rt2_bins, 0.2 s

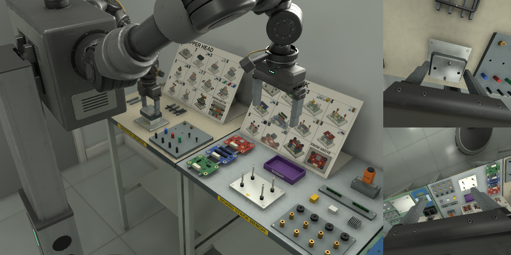R 358 -505 1313, 0 0 -100, 0 100 0, 110. L 438 264 935, 0 0 -100, 11 -99 0, 83. Base. Camera -247 -1032 1774, 48 69 -54, 82 -58 -1

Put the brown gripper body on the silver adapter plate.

0 128 128 128 128 128 128 0 128 129 140 128 128 128 69 128 128 128
